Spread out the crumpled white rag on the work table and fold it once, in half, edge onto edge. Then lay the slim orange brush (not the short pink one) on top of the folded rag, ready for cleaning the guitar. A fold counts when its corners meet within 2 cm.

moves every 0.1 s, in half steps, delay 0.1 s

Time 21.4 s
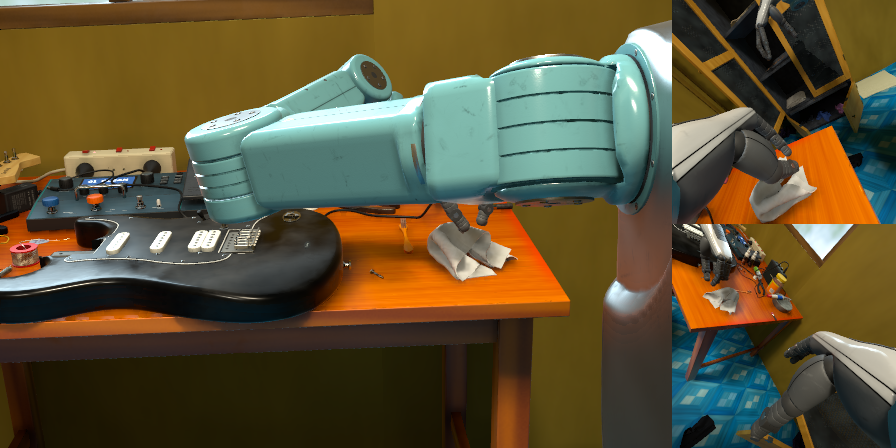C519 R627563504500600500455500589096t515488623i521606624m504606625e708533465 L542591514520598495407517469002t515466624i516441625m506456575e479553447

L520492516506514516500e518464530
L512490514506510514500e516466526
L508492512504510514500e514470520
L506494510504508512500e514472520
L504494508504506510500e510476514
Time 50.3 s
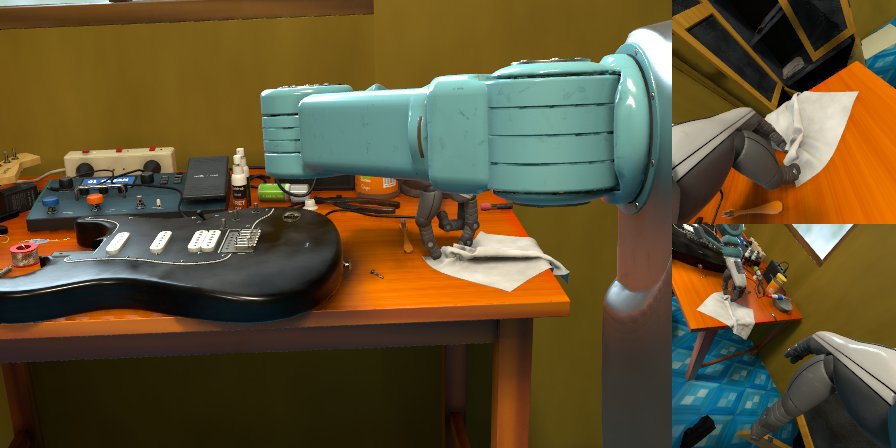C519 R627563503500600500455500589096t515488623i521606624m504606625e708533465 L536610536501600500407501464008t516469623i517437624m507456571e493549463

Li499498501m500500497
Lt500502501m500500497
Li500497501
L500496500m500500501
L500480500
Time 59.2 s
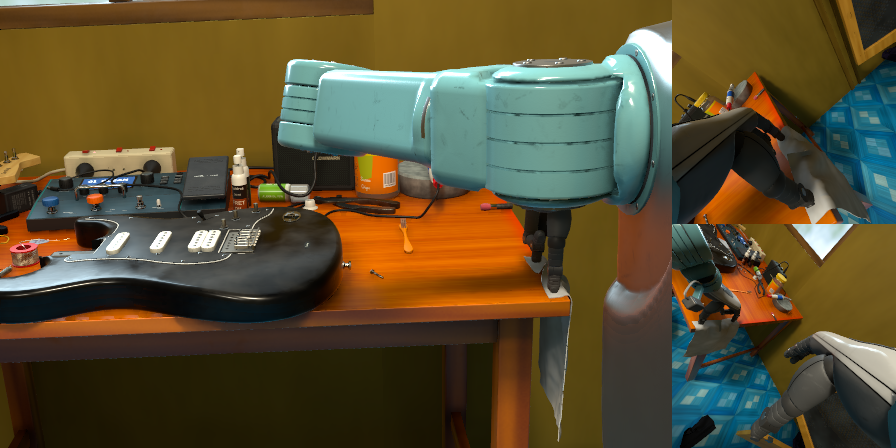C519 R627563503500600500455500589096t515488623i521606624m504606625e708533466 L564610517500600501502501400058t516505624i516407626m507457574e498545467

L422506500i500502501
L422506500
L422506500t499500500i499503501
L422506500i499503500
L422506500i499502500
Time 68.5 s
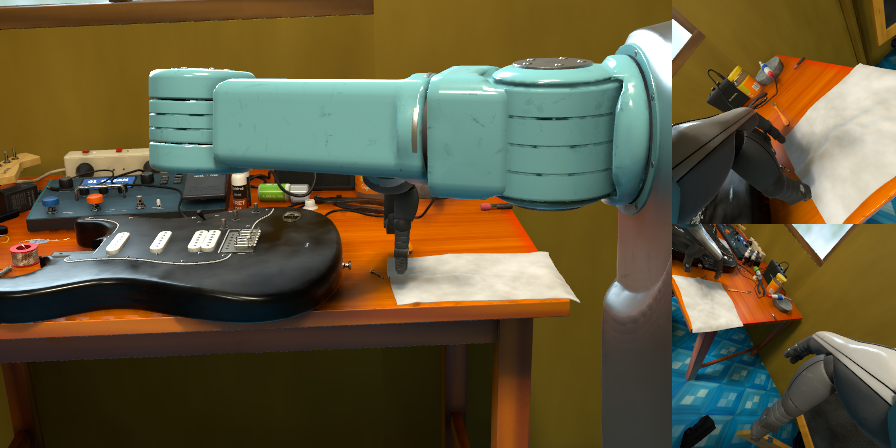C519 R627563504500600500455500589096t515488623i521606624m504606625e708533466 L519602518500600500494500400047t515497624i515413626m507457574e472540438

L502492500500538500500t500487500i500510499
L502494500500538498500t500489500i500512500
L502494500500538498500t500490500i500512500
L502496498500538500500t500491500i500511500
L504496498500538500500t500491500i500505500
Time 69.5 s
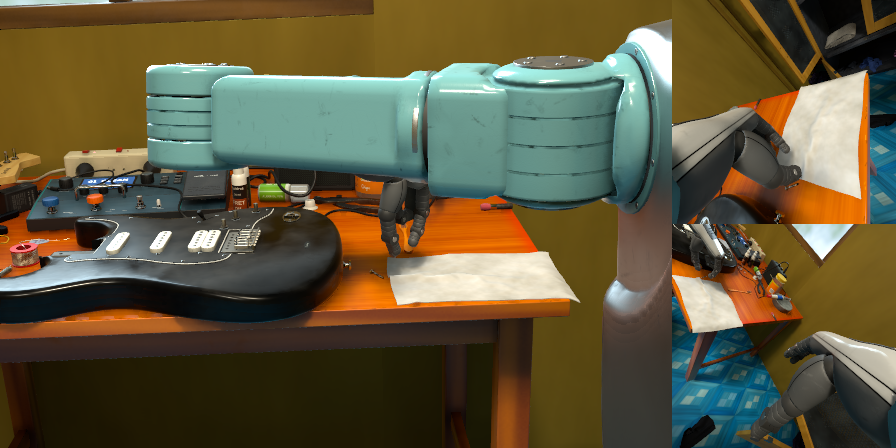C519 R627563503500600500455500589096t515488623i521606624m504606625e708533465 L520600517501600500433501426012t515473624i515436625m507457574e471539437

L504502500500538500500t501489497i502511497m500500498
L504502500500538500500t502481495i503518494m500500497
L504502500500538500500t499504501i499495501m500500499
L504500500500538500500t499509503m499500502
L504502498500538500500
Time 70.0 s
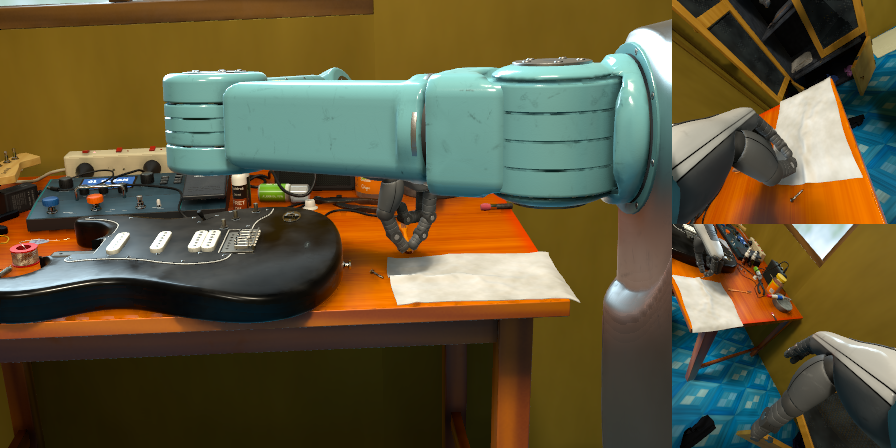C519 R627563504500600500455500589096t515488623i521606624m504606625e708533465 L521600517501600500412501453001t516465622i516442623m507457572e474542442

L504502500500538500500
L502502500500538500500e520500532
L502502500500538500500
L502500498500538500500
L502500498500532500500
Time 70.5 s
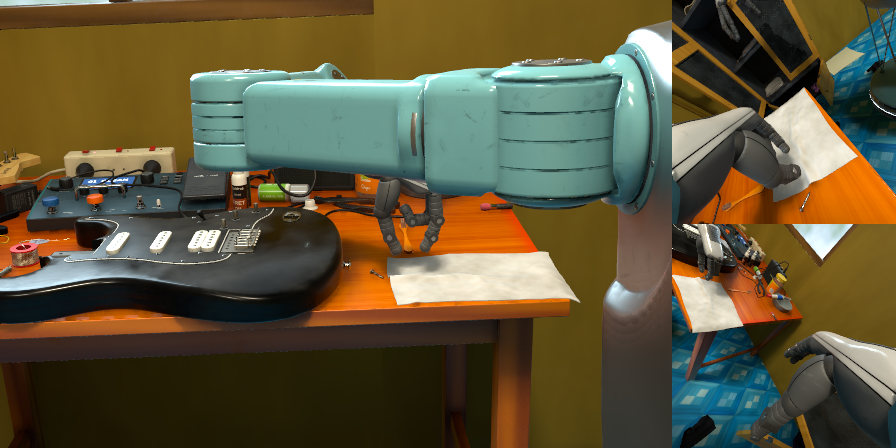C519 R627563504500600500455500589096t515488623i521606624m504606625e708533465 L522600517501600500401501487012t515472624i515434625m506457575e479543449

L502500500500518500500
hold
hold
L500528500
L498552502500500502500
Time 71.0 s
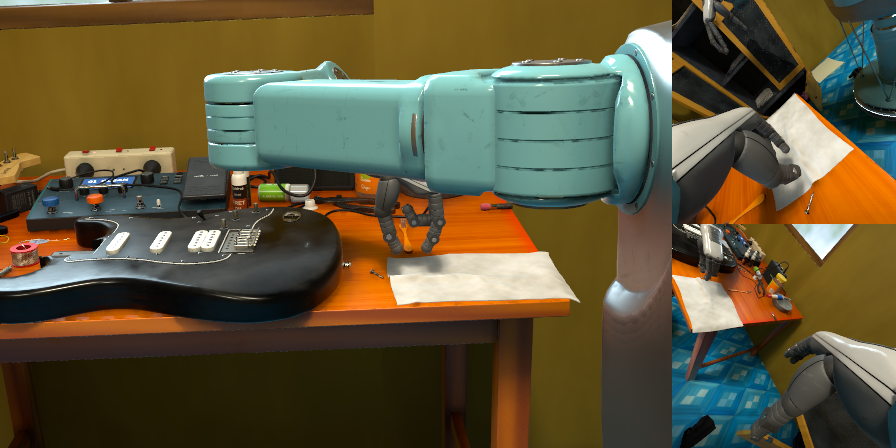C519 R627563504500600500455500589096t515488623i521606624m504606625e708533465 L522601517501600500400501498012t515472624i515434625m506457575e482544452

L498548502
L498530500
L500514500
hold
hold
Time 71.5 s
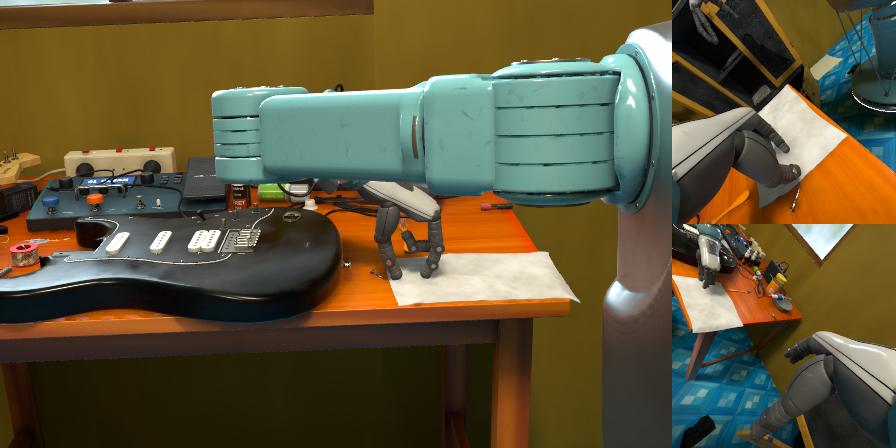C519 R627563503500600500455500589096t515488623i521606624m504606625e708533465 L522610517501600500400501498012t515472624i515434625m506457575e483548453

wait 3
L500504498
hold
Lt500495500i500503500
L500506500
Lt500495500i500504500
Lt500495500i500504500
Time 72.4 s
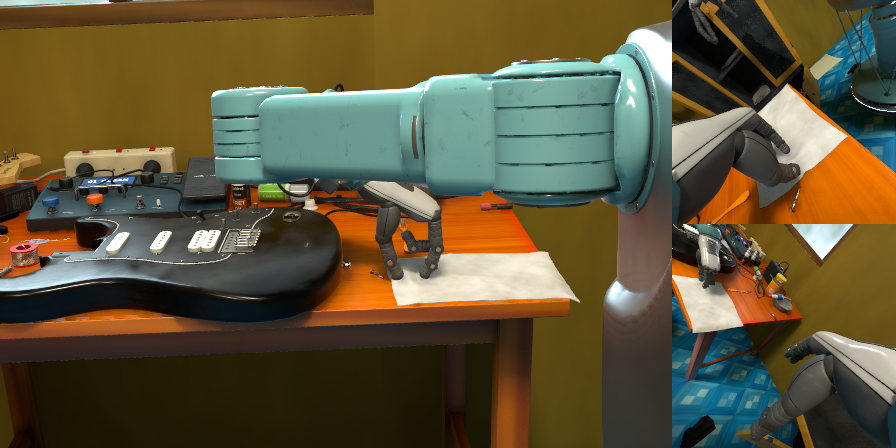C519 R627563503500600500455500589096t515488623i521606624m504606625e708533465 L522610517500600500400500498008t515470624i515436625m506457574e483548453

L500504500i500504500
Lt500496500i500504500
Lt500496500i500504500
Lt500496500i501504500
L500506498t500495500i501505500
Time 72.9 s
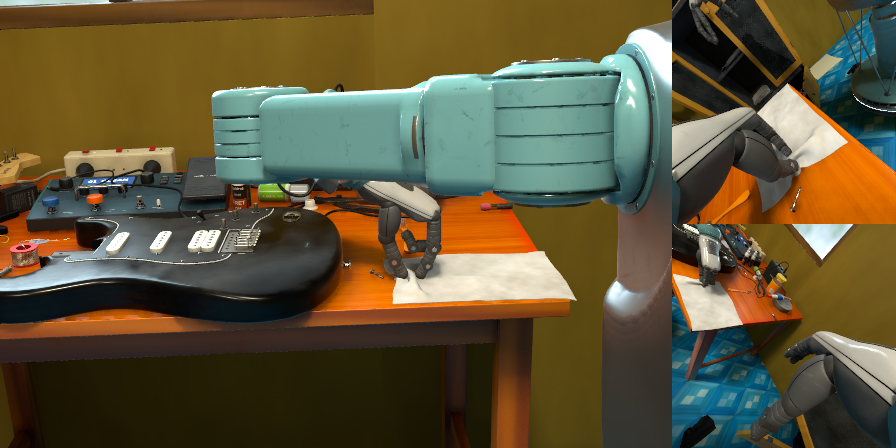C519 R627563503500600500455500589096t515488623i521606624m504606625e708533465 L522610517500600500400500498000t515464624i516442625m506457574e483548453

Lt500495500i501505500
Lt500494500i500505500
Lt500494500i500505500
L500506500t501497500i501506499
L500506500t501496499i501505499
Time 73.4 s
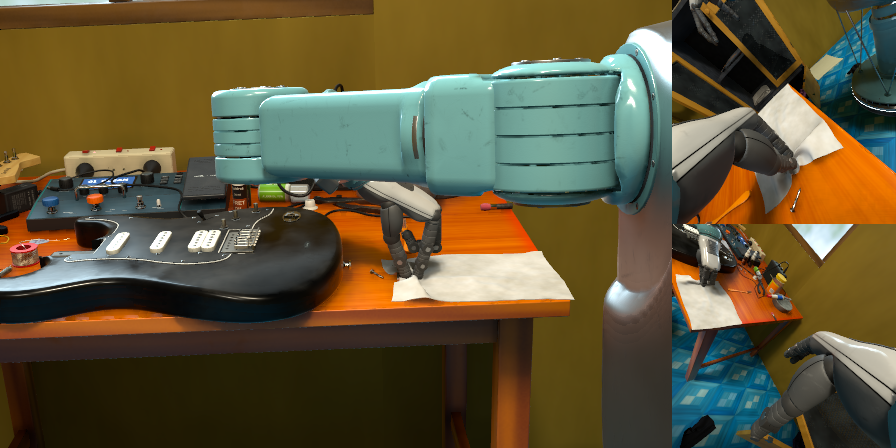C519 R627563503500600500455500589096t515488623i521606624m504606625e708533465 L522609517501600500400501498000t515460626i516445626m506457574e483548453

Lt501489496i502512496m500500498
Lt502482493i503519493m501500497
L498504500t502477491i504522491m501500497
Lm500500497
Lm500500497
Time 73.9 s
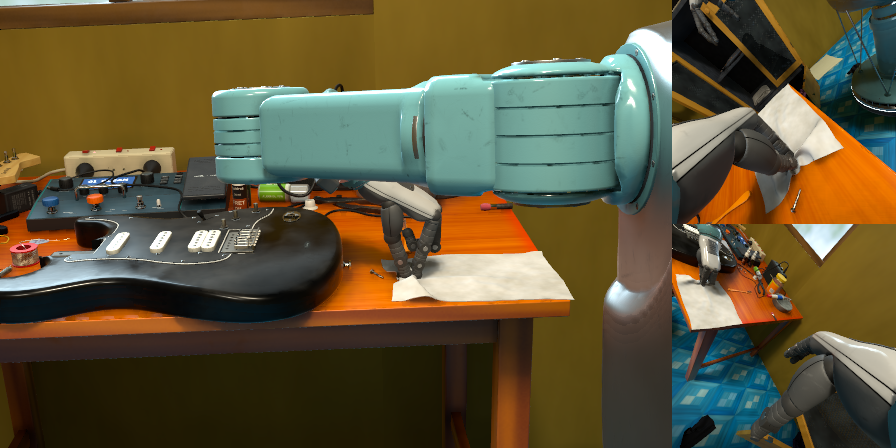C519 R627563503500600500455500589096t515488623i521606624m504606625e708533465 L522609517500600500400500498000t515461626i516448626m507457571e483548453

Lm500500497
Lm500500497
Lm500500497
Lm500500497
Lm500500497
hold
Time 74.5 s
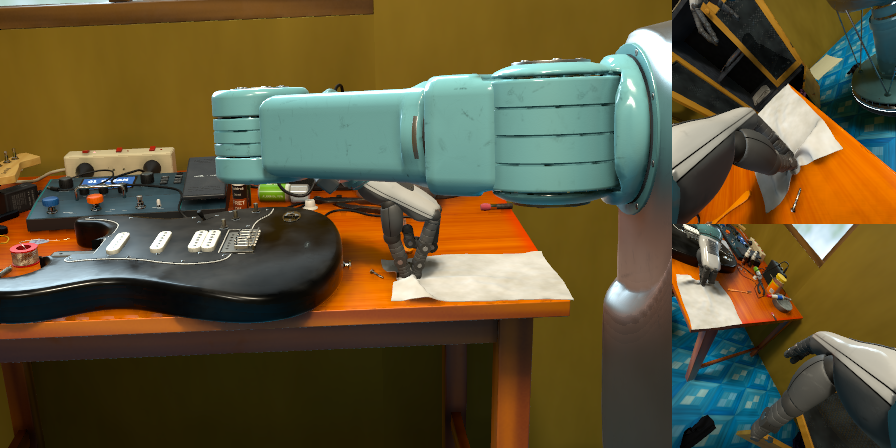C519 R627563503500600500455500589096t515488623i521606624m504606625e708533465 L522609517501600500400501498000t515461626i516448626m506457566e483548453

Lm500499498
hold
hold
L512480500m500499499
L524462498500500502500
L538454498500500506500
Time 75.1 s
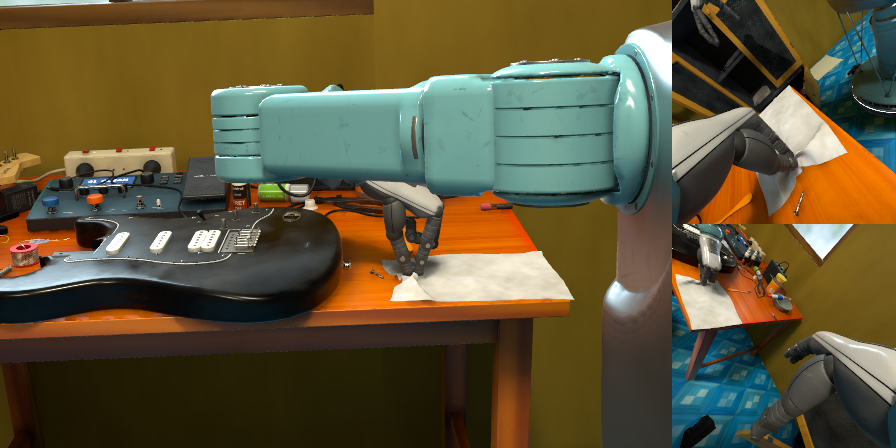C519 R627563504500600500455500589096t515488623i521606624m504606625e708533465 L524607517500600500400500498000t515461626i516448626m506455563e483547453

L548458498500500512500
L562466500500500520500
L572474502500500528500e532466536
L578484502500500532500e544464544
L578492500500500532500e554468548
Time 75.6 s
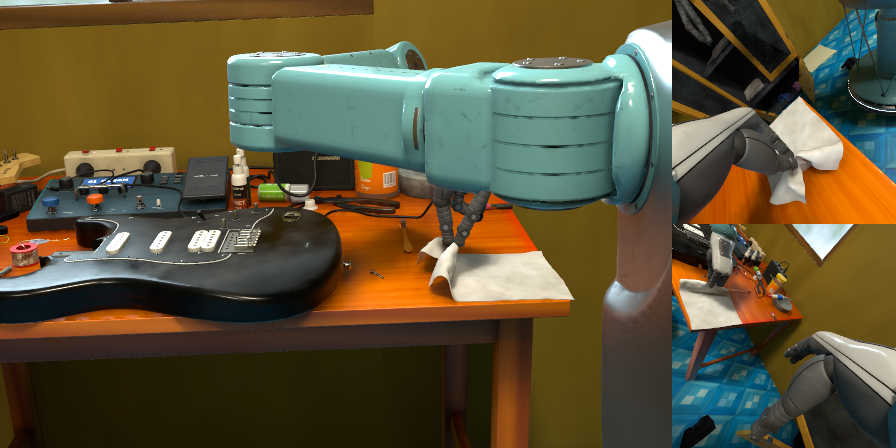C519 R627563504500600500455500589096t515488623i521606624m504606625e708533465 L538598517483599500401483498000t515461626i516448626m506455563e486541458

L572506500500498532500
L566518500500498532500
L558528500498500528500
L548534502498500520500
L540540500500500516500
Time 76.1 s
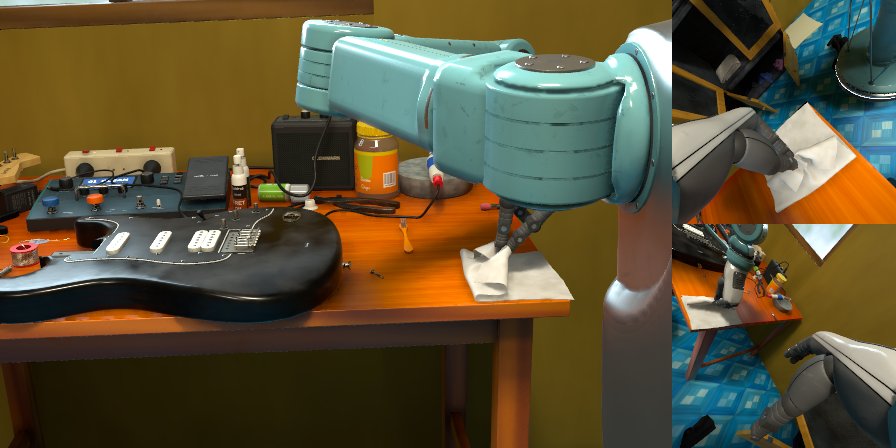C519 R627563504500600500455500589096t515488623i521606624m504606625e708533465 L555601517457590499410457498000t515461626i516448626m506455563e503535470

L532540500500500512500
L520524500500500506500
hold
hold
hold
hold
